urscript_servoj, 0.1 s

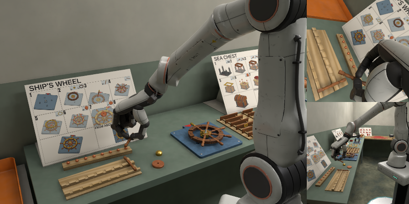R joints 33 2 126 39 35 -82, 531 -182 92, 0 1 -100, 100 7 1, 0, tips 24 54 154, 27 78 157, 9 64 89, -14 61 79, -31 60 72. Torso joints 508. Base. Camera 81 583 603, 39 -84 -38, -91 -42 -1
servoj([0.5684, 0.0323, 2.1923, 0.6737, 0.6073, -1.4362])
rq_move(255)
set_thumb([0.024, 0.054, 0.154])
set_index([0.027, 0.078, 0.157])
set_middle([0.009, 0.064, 0.089])
set_ring([-0.014, 0.061, 0.079])
set_little([-0.031, 0.060, 0.072])
set_torso([0.508])
set_base([0.000, 0.000, 0.0000])

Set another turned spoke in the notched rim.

servoj([0.5390, -0.0149, 2.2289, 0.5602, 0.4626, -1.0987])
set_thumb([0.025, 0.059, 0.152])
set_index([0.027, 0.072, 0.154])
set_middle([0.010, 0.064, 0.089])
set_ring([-0.014, 0.062, 0.079])
set_base([0.000, 0.000, 0.0001])
